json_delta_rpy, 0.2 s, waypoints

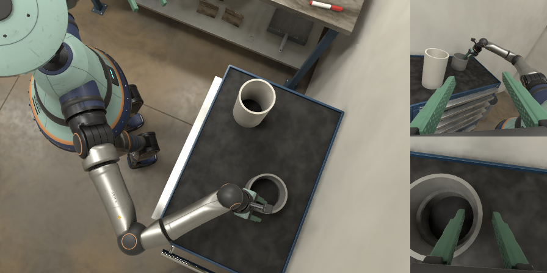R 437 -600 1047, 39 -36 -85, -68 -73 0, 46. L 332 53 1307, 8 -98 -16, -89 -14 43, 80. Camera 281 -492 2145, 7 17 -98, 93 -36 1

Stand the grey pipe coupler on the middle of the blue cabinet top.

{"right": {"position": {"x": 4.8, "y": -4.1, "z": -10.0}, "rotation": {"roll": 0.0, "pitch": -0.2, "yaw": 0.1}}, "left": {"position": {"x": 0.0, "y": 0.1, "z": 0.0}}}
